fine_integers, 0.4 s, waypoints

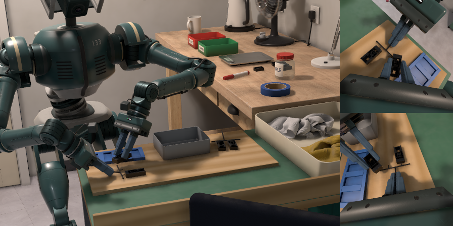R 547 -60 831, 10 70 -71, 99 -15 -1, 3. L 499 -2 856, 25 -55 -80, -91 -41 0, 24. Base. Camera 2033 -489 1539, -87 37 -33, 41 91 -5
54662,-6025,83105,-19023,-16393,-7850,313,49914,-183,85648,22575,-14656,7567,2382,0,0,0

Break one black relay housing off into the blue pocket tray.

54663,-6014,83113,-19027,-16402,-7856,0,45737,-2987,86059,26373,-9908,8458,0,3,1,1
